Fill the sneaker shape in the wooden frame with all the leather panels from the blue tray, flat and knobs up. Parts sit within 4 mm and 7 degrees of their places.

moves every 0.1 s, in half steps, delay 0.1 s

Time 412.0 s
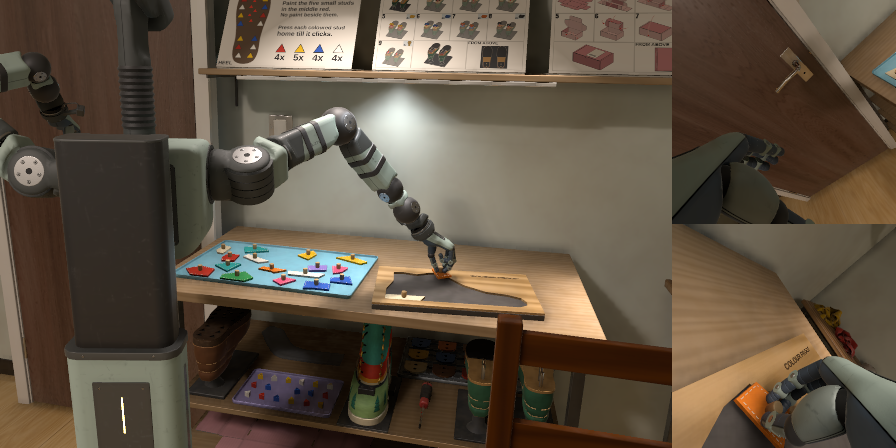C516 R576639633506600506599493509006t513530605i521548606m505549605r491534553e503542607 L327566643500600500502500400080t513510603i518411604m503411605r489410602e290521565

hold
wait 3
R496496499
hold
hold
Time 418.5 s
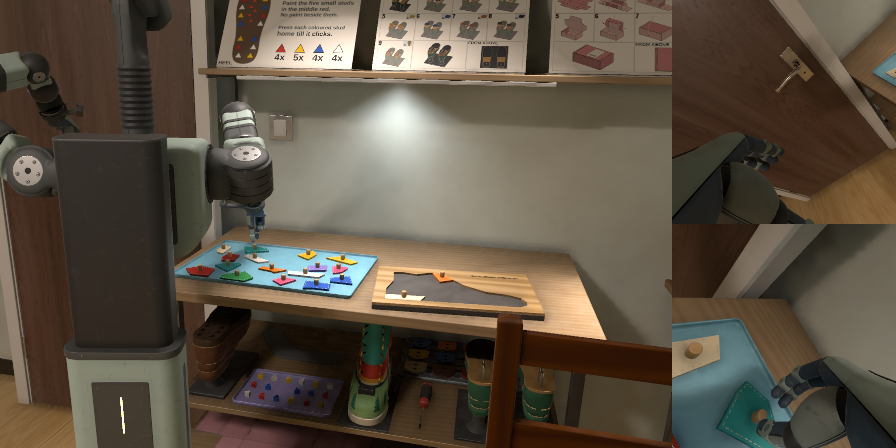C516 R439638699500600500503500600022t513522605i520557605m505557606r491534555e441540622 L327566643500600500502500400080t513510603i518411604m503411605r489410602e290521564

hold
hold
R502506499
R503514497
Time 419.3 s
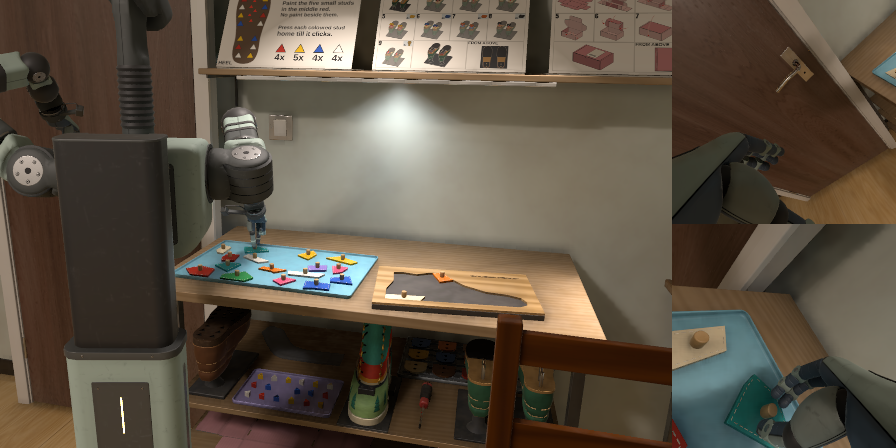C516 R440643698500600500504500600022t513522605i520557605m505557606r491534555e442544623 L327566643500600500502500400080t513510603i518411604m503411605r489410602e290521564

hold
R502500499
Rt500503500i500499500m500498500
Rt500506500i500496500m500494500
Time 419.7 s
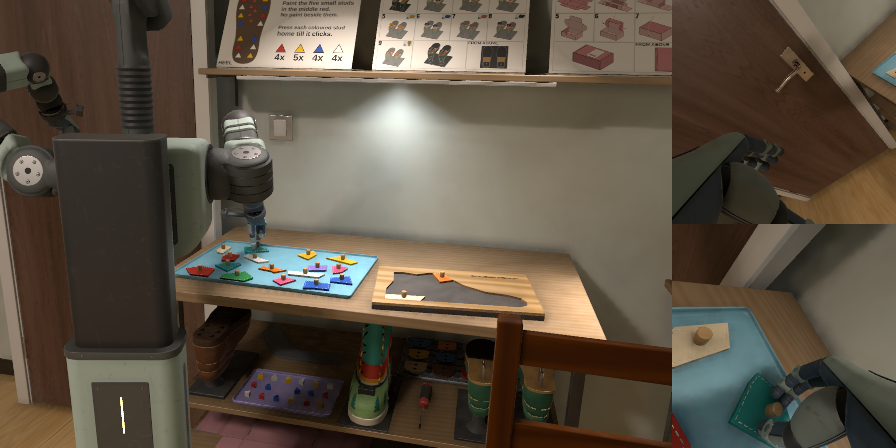C516 R439644699500600500503500600022t513522605i520557605m505557606r491534555e442545624 L327566643500600500502500400080t513510603i518411604m503411605r489410602e290521564

hold
Rt500505500i500496500m500494500
Rt500505500i500496500m500494500
Rt500505500i500496500m500494500
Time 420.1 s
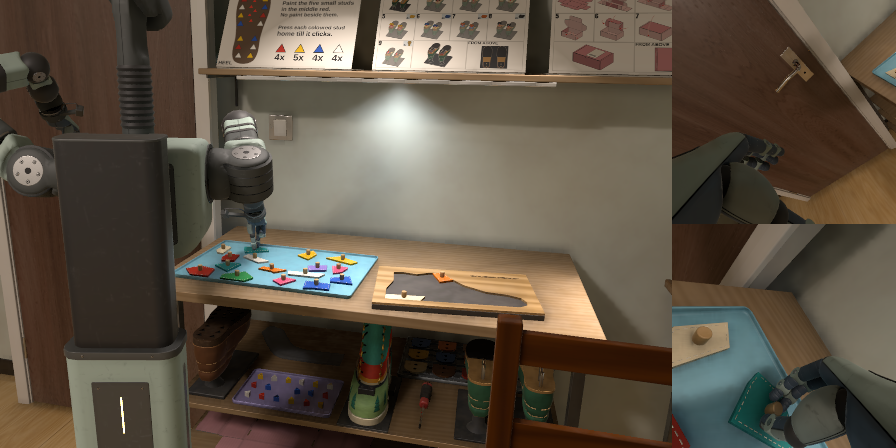C516 R440644699500600500504500600011t513528605i520552605m505550606r491534555e442546624 L327566643500600500502500400080t513510603i518411604m503411605r489410602e290521564

Rt500500499i500496500m500498499
Rt500500499i500495500m500500499
Rt500505499i500499500m500497499
Ri500501499r500500499
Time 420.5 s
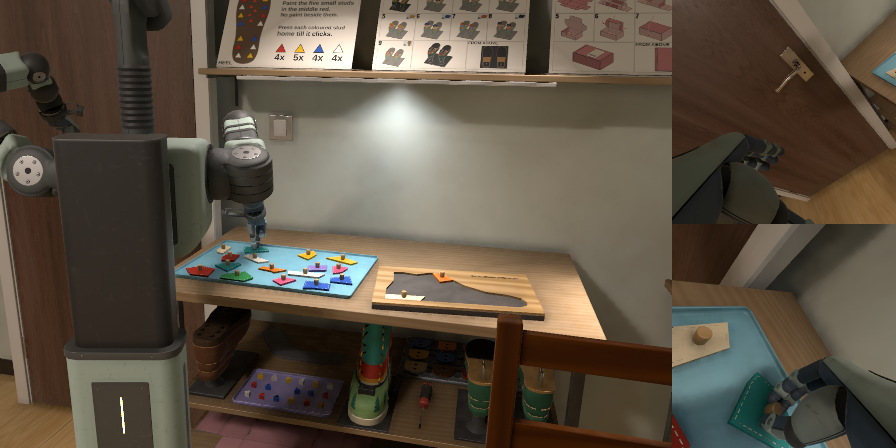C516 R440644699500600500504500600008t513528605i520549606m505548605r491534555e442546624 L327566643500600500502500400080t513510603i518411604m503411605r489410602e290521564

hold
R501492498
R501484498
R501474498
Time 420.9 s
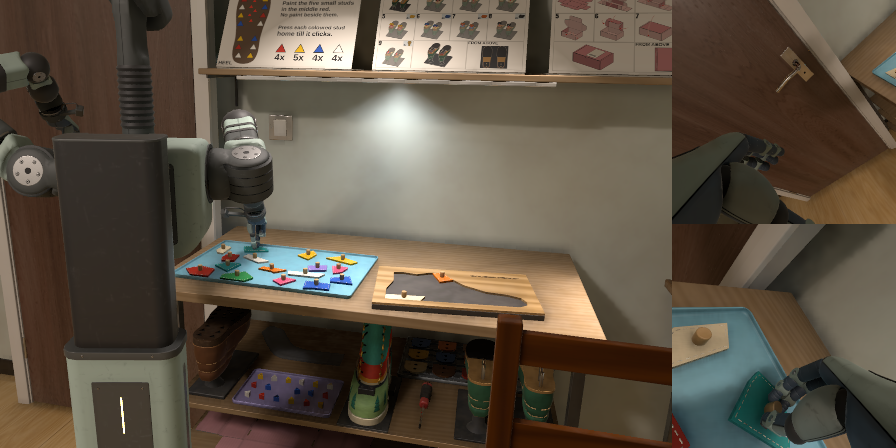C516 R440643698500600500504500600007t513530605i520551605m506548606r491534554e442545623 L327566643500600500502500400080t513510603i518411604m503411605r489410602e290521564

R501470498
R501480498
hold
hold
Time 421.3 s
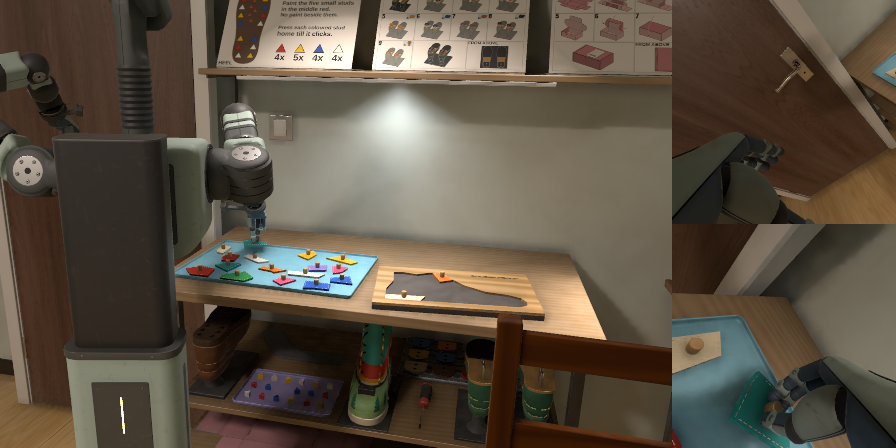C516 R439639698500600500504500600007t513530605i520551605m506548606r491534554e442541622 L327566643500600500502500400080t513510603i518411604m503411605r489410602e290521564

R502492499
R503482497
R506472492
R513468488501502502500
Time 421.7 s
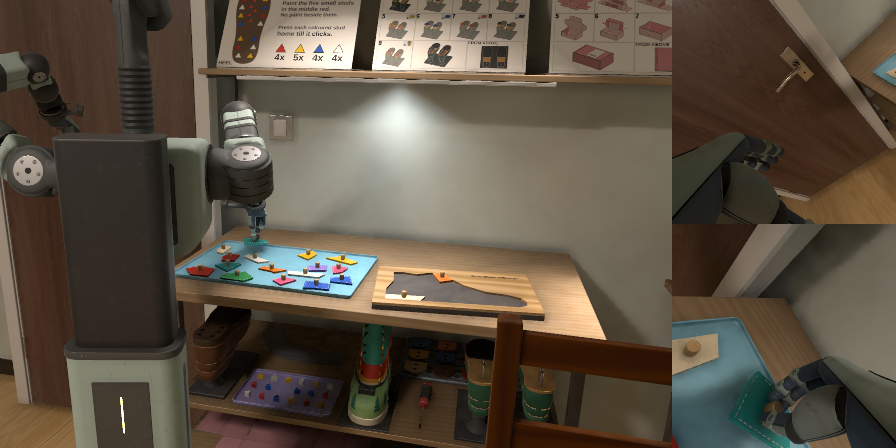C516 R440637698500600500504500600007t513530605i520551605m506548606r491534554e442540622 L327566643500600500502500400080t513510603i518411604m503411605r489410602e290521564

R530474474
R548484458500504500500
R568492442500506500500
R581496429500508500500
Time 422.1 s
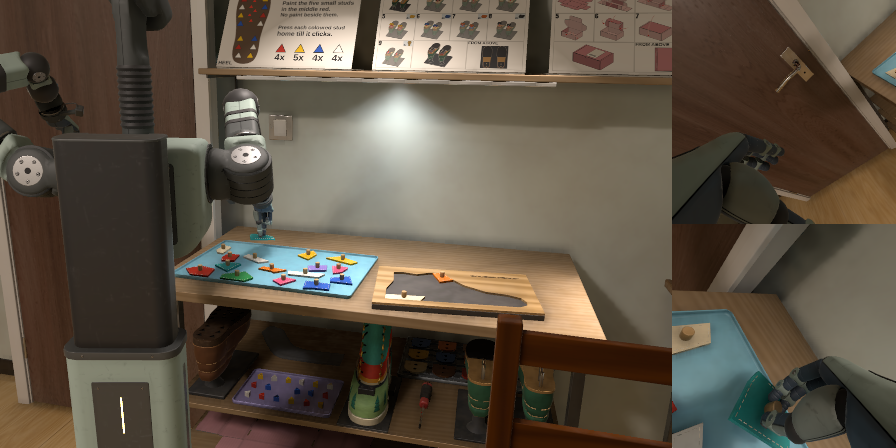C516 R447632692500600500506500600007t513530605i520551605m506548606r491534554e444532620 L327566643500600500502500400080t513510603i518411604m503411605r489410602e290521564

R589498423500508500500
R594498419500508500500
R594500417500508500500
R594500417500508500500
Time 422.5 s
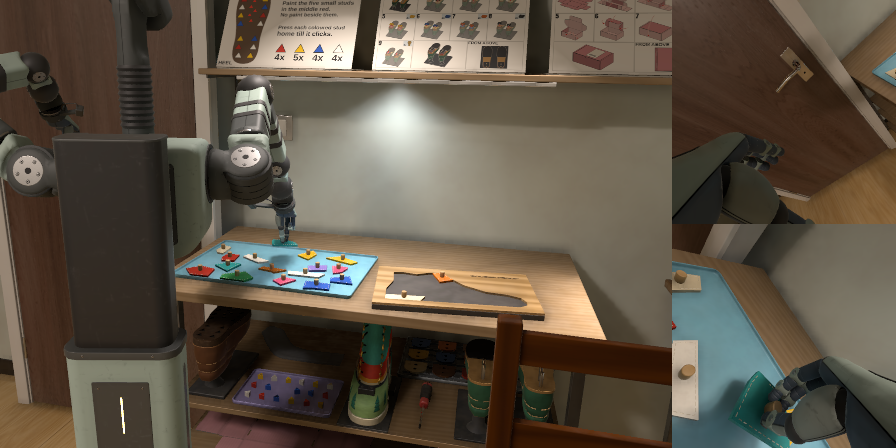C516 R467632675500600500512500599007t513530605i520551605m506548606r491534554e453524616 L327566643500600500502500400080t513510603i518411604m503411605r489410602e290521564

R593498419500508500500
R593498419500508500500
R594500419500508500500
R594500417500510500500e575494477
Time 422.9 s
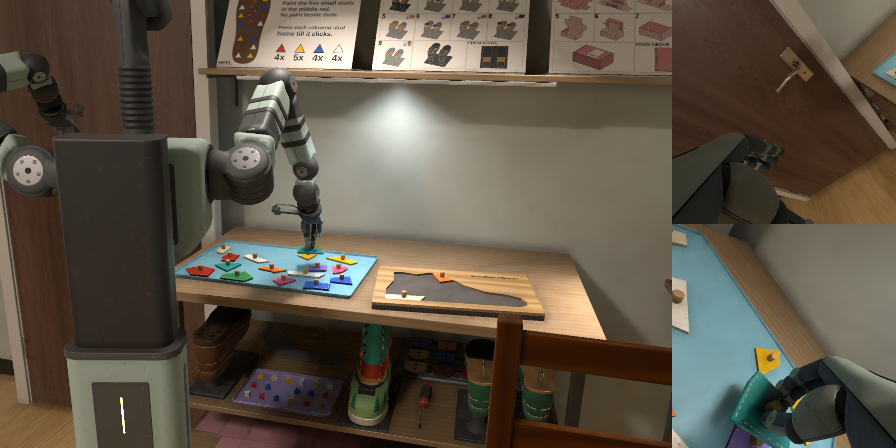C516 R487632657501600501518499598007t513530605i520551605m506548606r491534554e467520613 L327566643500600500502500400080t513510603i518411604m503411605r489410602e290521564

R592498418500510500500e577498472
R593498419500508500500e582502467
R593500419501508502500e584506460
R594500419501508502500
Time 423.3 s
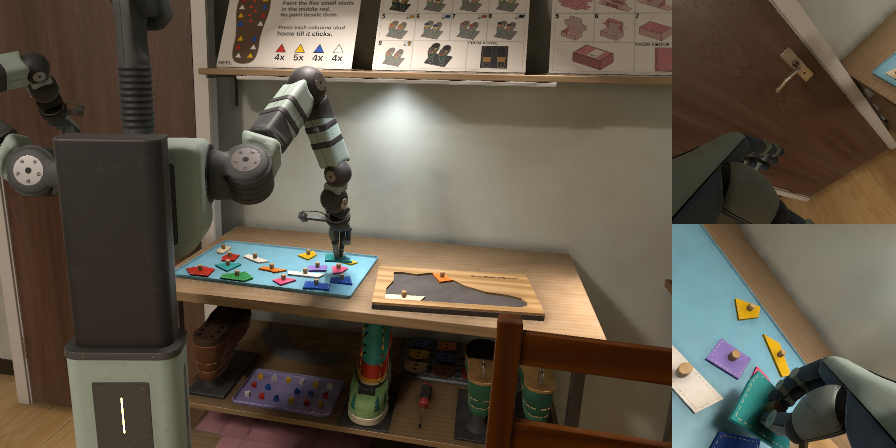C516 R508632639501600501525499597007t513530605i520551605m506548606r491534554e484518606 L327566643500600500502500400080t513510603i518411604m503411605r489410602e290521565

R594500419502508499500
R593498419502508499500
R589500423500508500500
R586502426500508500500
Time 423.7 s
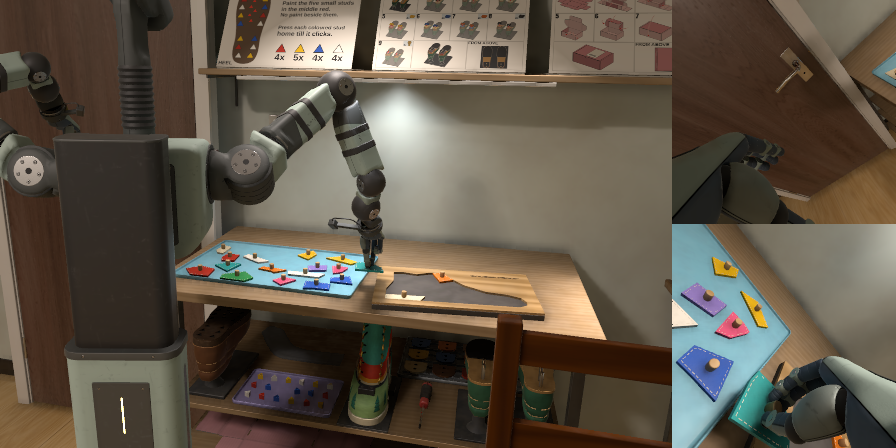C516 R528632621501600502531498595007t513530605i520551605m506548606r491534554e501521595 L327566643500600500502500400080t513510603i518411604m503411605r489410602e290521565

R574510435502508499500
R559518446502506499500
R539524465499504498500
R523528478
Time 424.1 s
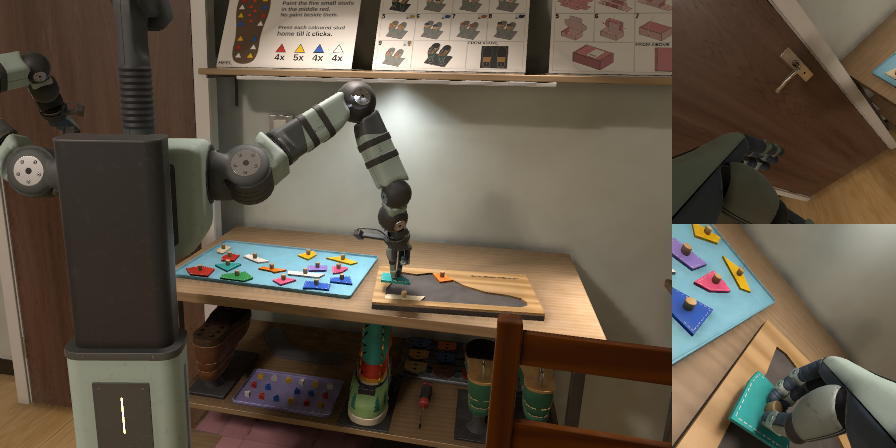C516 R542634609501600502535498593007t513530605i520551605m506548606r491534554e512526586 L327566643500600500502500400080t513510603i518411604m503411605r489410602e290521565

R510522491
R501512498
R498504499
hold
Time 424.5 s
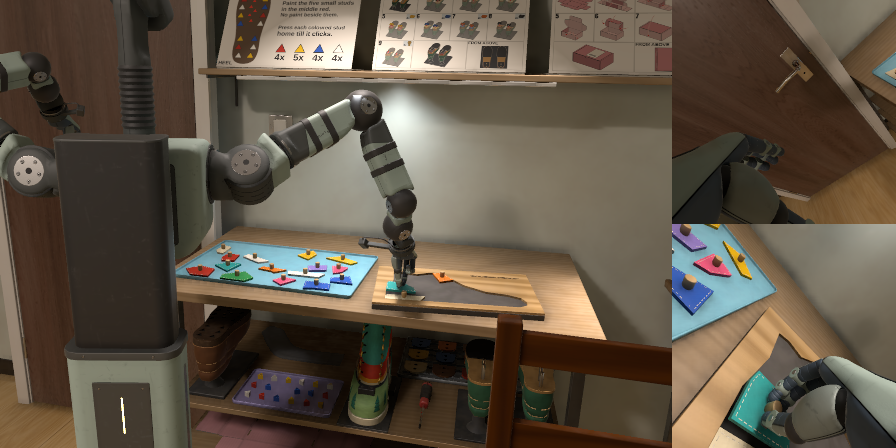C516 R546639607501600501536498593007t513530605i520551605m506548606r491534554e516530584 L327566643500600500502500400080t513510603i518411604m503411605r489410602e290521565

hold
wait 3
R498498499
R496498499
hold
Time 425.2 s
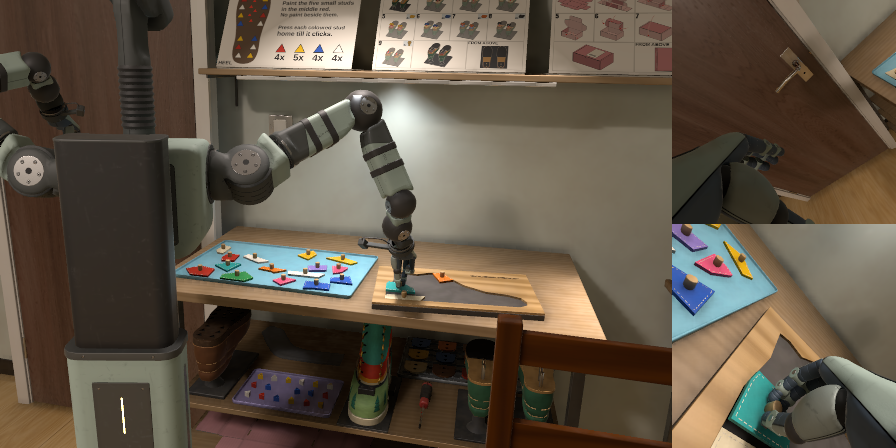C516 R545640607501600501536498593007t513530605i520551605m506548606r491534554e516531584 L327566643500600500502500400080t513510603i518411604m503411605r489410602e290521565

hold
hold
R503500495
R505500494
R503500495
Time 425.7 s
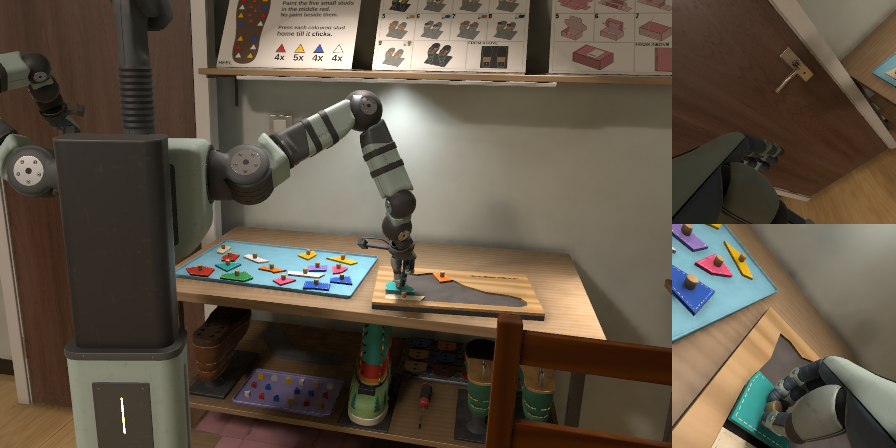C516 R545640606502600501536498593007t513530605i520551605m506548606r491534554e516531584 L327566643500600500502500400080t513510603i518411604m503411605r489410602e290521565

R501502496
R501504496
R499506498
R498506499
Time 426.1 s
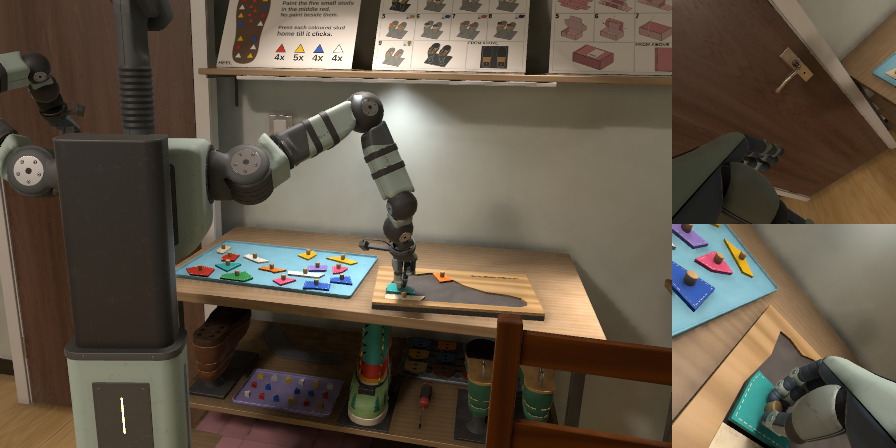C516 R546641606502600501536498593007t513530605i520551605m506548606r491534554e517531584 L327566643500600500502500400080t513510603i518411604m503411605r489410602e290521565

R497504497
R497502497
R495502497
hold
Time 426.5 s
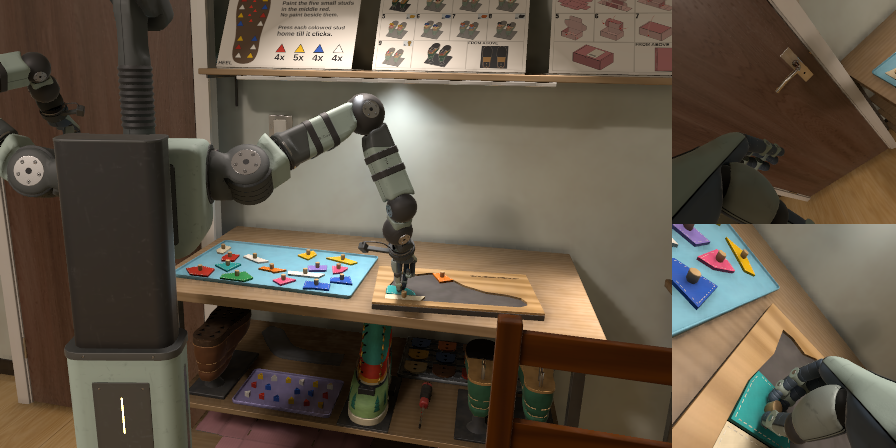C516 R546642606502600501536498593007t513530605i520551605m506548606r491534554e517532584 L327566643500600500502500400080t513510603i518411604m503411605r489410602e290521565

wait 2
Rt500502499m500498499
R498500499t500499500i500499500m500499500
Ri500501500m500501500
hold
R499492498t500499500i500502500m500502500
R499484498i500502500m500502500
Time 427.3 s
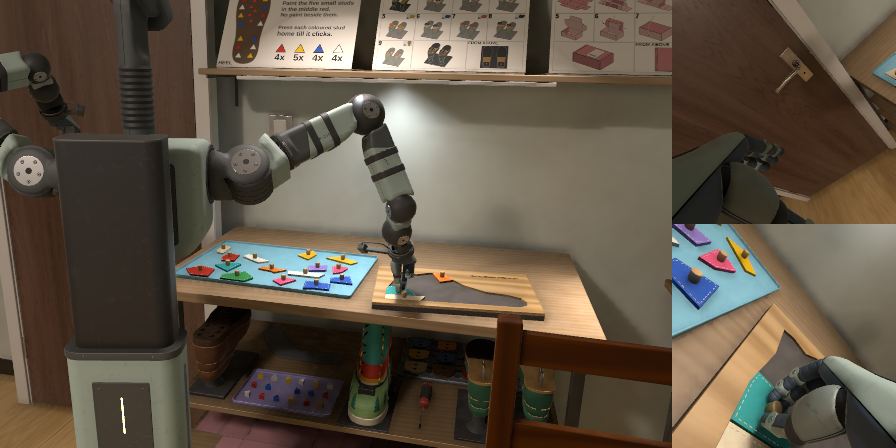C516 R545642606502600501536498593009t513528605i520551605m506549606r491534554e517533584 L327566643500600500502500400080t513510603i518411604m503411605r489410602e290521565

R501472504t500495500i500505500m500506500
R507466510t500493499i500508500m500508499r500500501
R520470525i500506500
R532482544500498500500t500497499i500503500m500503499
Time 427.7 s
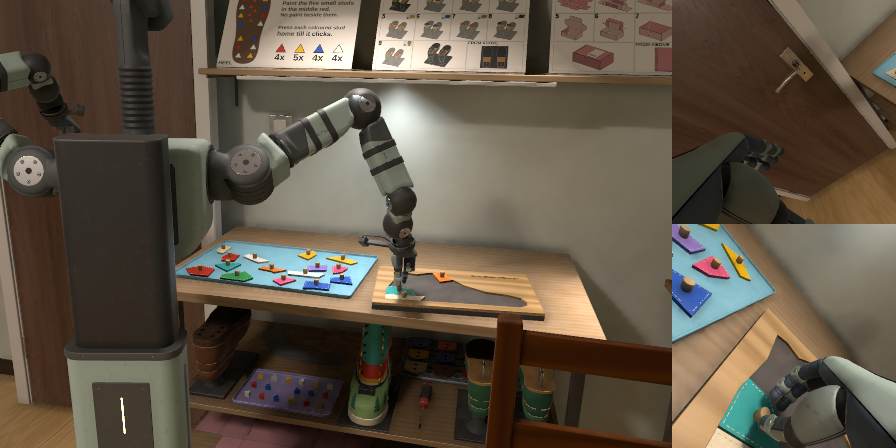C516 R546638607501600501536498593015t513526605i520555605m506553606r491534554e515529585 L327566643500600500502500400080t513510603i518411604m503411605r489410602e290521565

R541492565500496500500i500499501
R545498580500496500500
R538498589500496500500i500497500
R526498590500496500500
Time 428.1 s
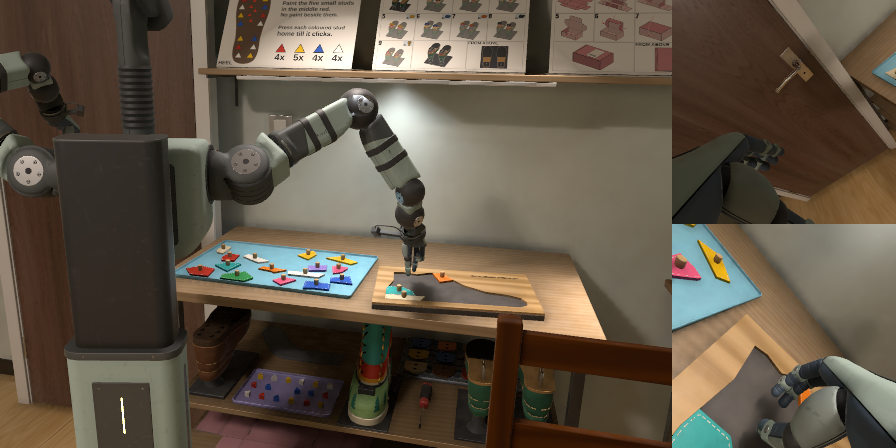C516 R554635621501600501534498594023t513522604i520559606m506557605r491534555e514531588 L327566643500600500502500400080t513510603i518411604m503411605r489410602e290521565

R507498586500496500500
R487498575499496498500
R464496561499494498500
R444496549500494500500
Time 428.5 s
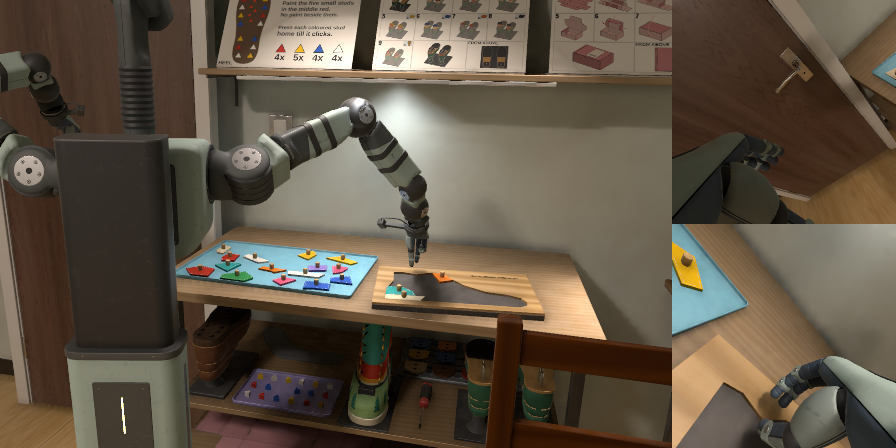C516 R557635640501600501531499595022t513522604i520556605m506557605r491534555e512535593 L327566643500600500502500400080t513510603i518411604m503411605r489410602e290521565

R423496530500496500500
R405496512500496500500
R388496490500494500500
R378498470500494500500
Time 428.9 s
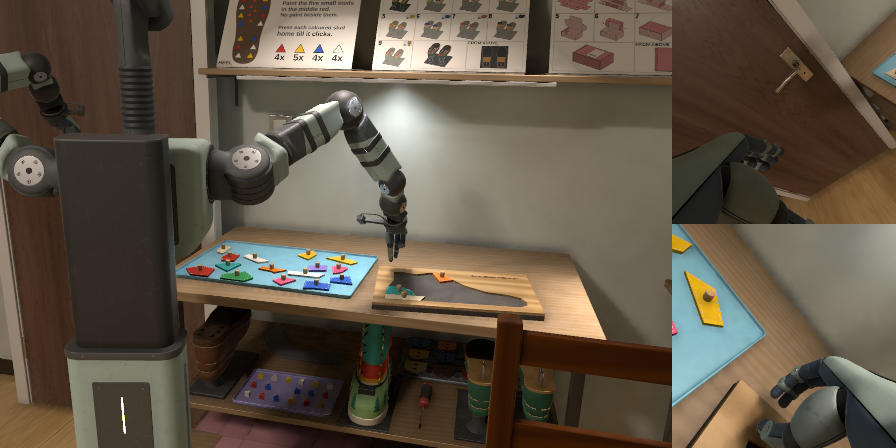C516 R541635648501600501527499596022t513522604i520556605m506557605r491534555e505530600 L327566643500600500502500400080t513510603i518411604m503411605r489410602e290521565

R369498448500496500500
R366498430501496502500
R371500420499496502500
R385502418498496501500
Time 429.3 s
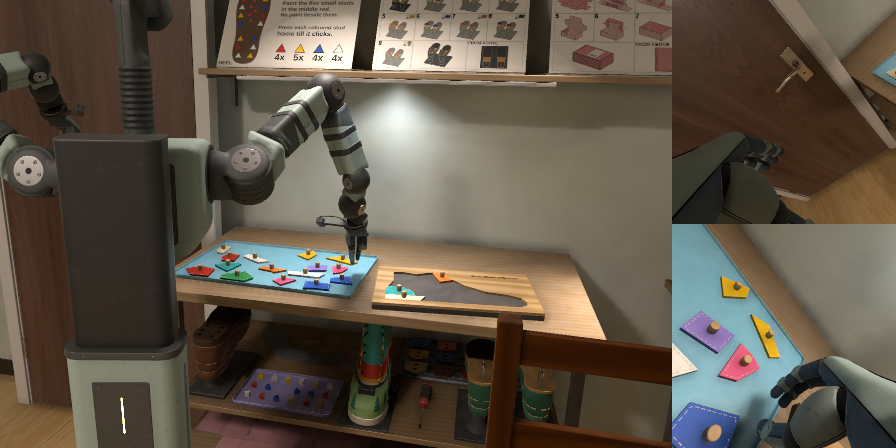C516 R517635640501600501524499597022t513522604i520556605m506557605r491534555e494521602 L327566643500600500502500400080t513510603i518411604m503411605r489410602e290521565

R411508429498496501500
R437514444501496502500
R466514464
R487510485
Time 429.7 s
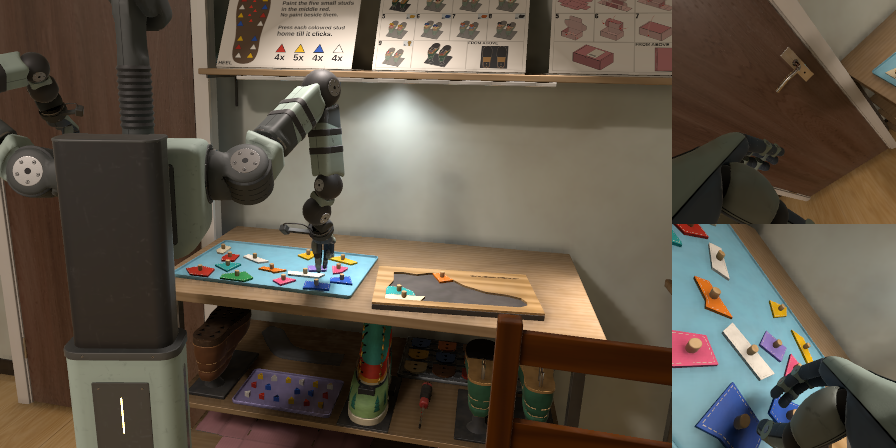C516 R493636623501600501521499598022t513522604i520556605m506557605r491534555e494521602 L327566643500600500502500400080t513510603i518411604m503411605r489410602e290521565

R496506495
hold
hold
hold
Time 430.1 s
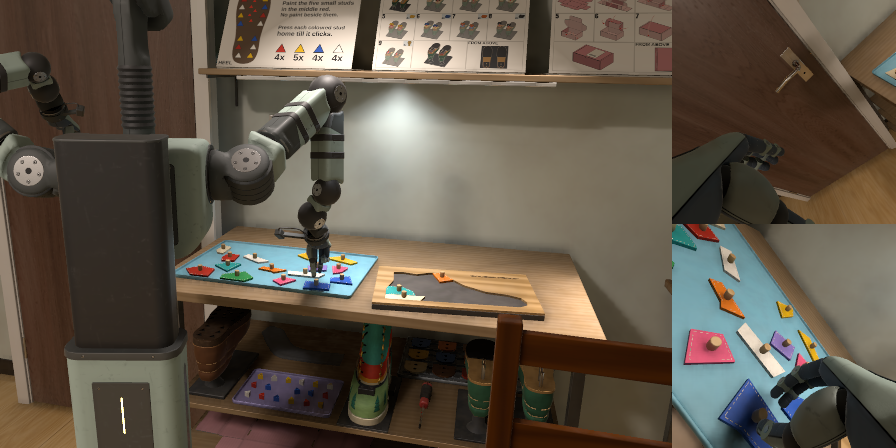C516 R491638621500600500521499598022t513522604i520556605m506557605r491534555e496523602 L327566643500600500502500400080t513510603i518411604m503411605r489410602e290521565

hold
hold
hold
R501500498
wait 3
R501506498
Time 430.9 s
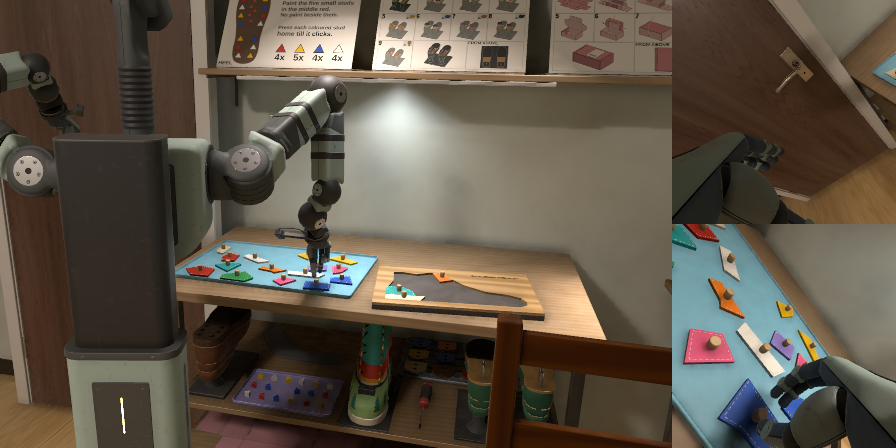C516 R491638621500600501521499598022t513522604i520556605m506557605r491534555e497523602 L327566643500600500502500400080t513510603i518411604m503411605r489410602e290521565

R503516497
R503524497
R502526499
R502522499
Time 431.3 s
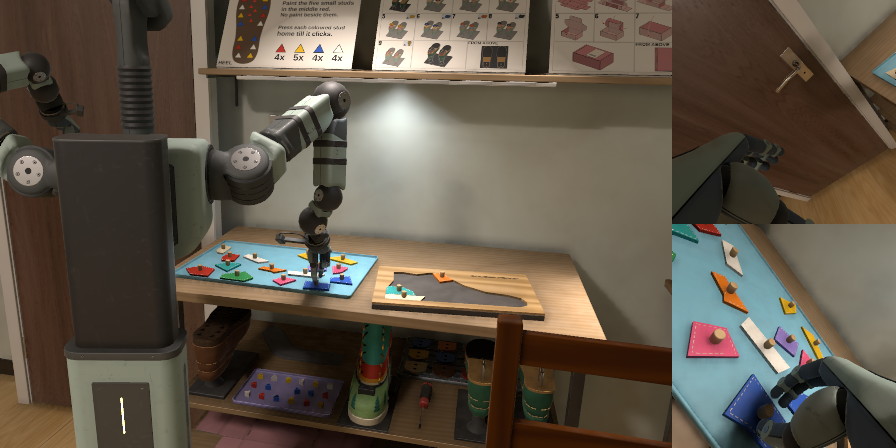C516 R492642621500600500521500598022t513522604i520556605m506557605r491534555e499527603 L327566643500600500502500400080t513510603i518411604m503411605r489410602e290521565

R501514498
R499506498500500500500
hold
hold
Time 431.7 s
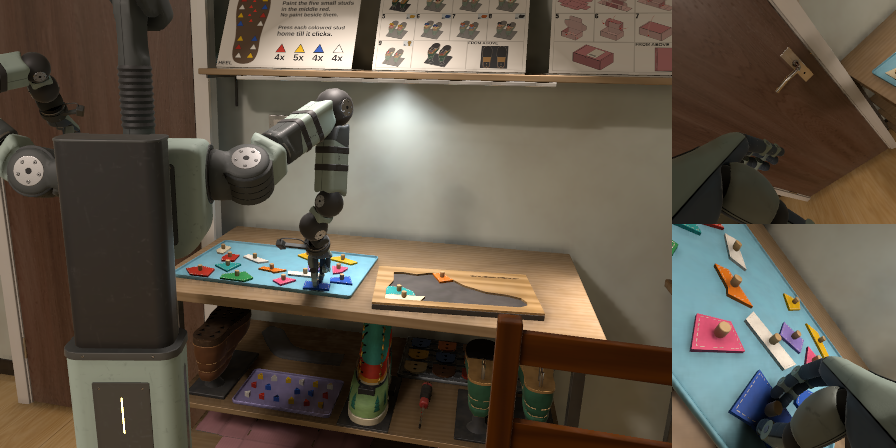C516 R492645621500600500521500598022t513522604i520556605m506557605r491534555e500531604 L327566643500600500502500400080t513510603i518411604m503411605r489410602e290521565

Ri500499500m500498500
Rt500503500i500495500m500495500
hold
Rt499504500i500495500m500495500
Ri500495500m500495500
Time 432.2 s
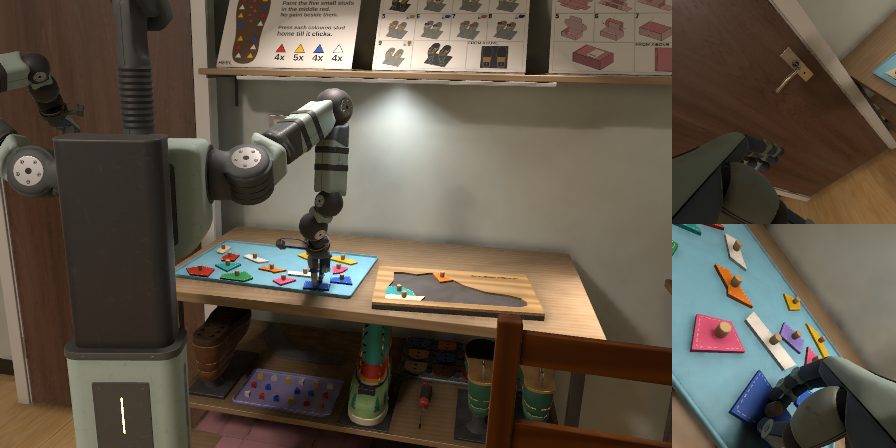C516 R492645621500600500521500598017t513524604i520553605m506553605r491534555e500531604 L327566643500600500502500400080t513510603i518411604m503411605r489410602e290521565

Rt500503500i500495500m500495500
Rt500503500i500495500m500495500
Rt500503500i500495500m500495500
Rt500499500m500499500
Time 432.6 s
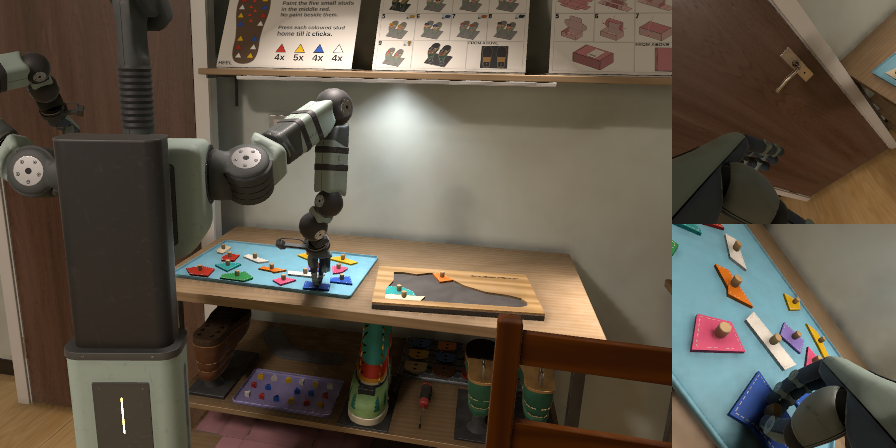C516 R492645621500600500521500598009t513527604i520548606m506548605r491534555e500531604 L327566643500600500502500400080t513510603i518411604m503411605r489410602e290521565

Rt500501499i499499499m499499499
Rr500500499
R501494498
R501484498r500500498
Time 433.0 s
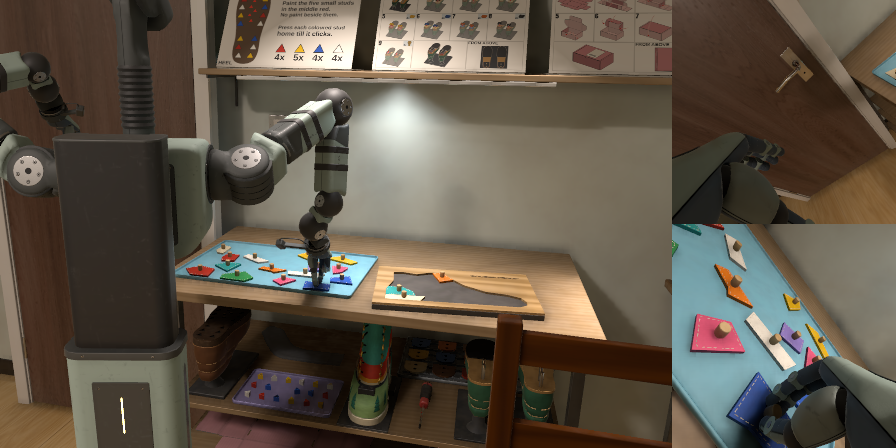C516 R492645621500600500521500598008t512526604i520546605m505546605r491534555e500531604 L327566643500600500502500400080t513510603i518411604m503411605r489410602e290521565

R501474498t500502500
R499470498
R499480496
hold
